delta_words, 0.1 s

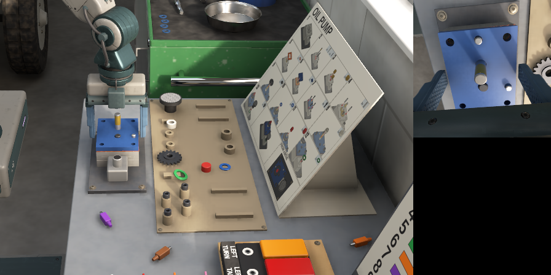R -143 711 1138, 0 100 0, 99 0 10, 91. Base. Camera 766, 3 53 85, 100 -5 0

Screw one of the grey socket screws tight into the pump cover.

R up 4 open 8 B500500500
